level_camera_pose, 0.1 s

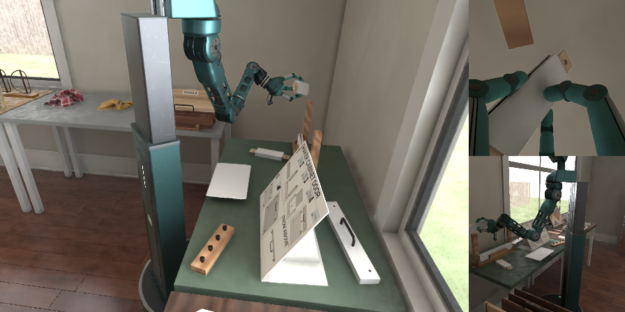R 317 395 1459, 96 15 23, -7 -66 75, 38, tips 0 -36 152, 4 2 141, -35 20 152. Base. Camera 712, 1 47 88, 100 -2 0
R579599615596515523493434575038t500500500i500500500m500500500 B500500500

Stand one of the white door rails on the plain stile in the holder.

R577602618593527526490452587023t500527490m537482483
